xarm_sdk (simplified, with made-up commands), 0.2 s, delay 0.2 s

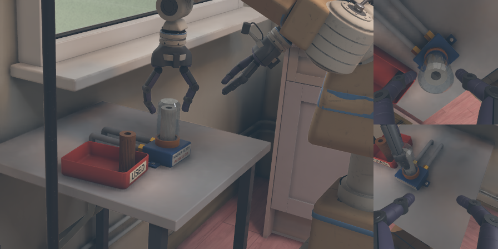R 386 -44 166, 61 34 -72, 49 -87 0, 66, tips 0 -41 146, 0 41 147. L 459 97 129, 0 0 -100, -64 -77 -1, 61, tips 0 39 146, 0 -39 147. Base. Camera -257 1225 585, 48 -81 -35, -85 -53 6
right.set_servo_cartesian([385.7, -43.9, 165.9, -179.9, -44.0, 29.0])
right.set_gripper_position(445)
right.move_thumb(0.0, -41.4, 145.8)
right.move_index(0.0, 41.2, 146.5)
left.set_servo_cartesian([458.8, 97.1, 128.6, -179.7, -0.1, -40.0])
left.set_gripper_position(413)
left.move_thumb(0.0, 39.4, 145.7)
left.move_index(0.0, -38.5, 146.6)
base.move(0.0, 0.0, 0.0)

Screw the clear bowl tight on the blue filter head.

right.set_servo_cartesian([385.8, -44.2, 165.8, -179.9, -44.0, 29.0])
right.set_gripper_position(448)
right.move_thumb(0.0, -42.1, 145.8)
right.move_index(0.0, 41.5, 146.5)
left.set_servo_cartesian([455.0, 98.8, 179.7, -178.2, -6.0, -40.1])
left.set_gripper_position(670)
left.move_thumb(0.0, 58.0, 145.8)
left.move_index(0.0, -57.5, 146.6)
base.move(0.0, 0.2, 0.0)
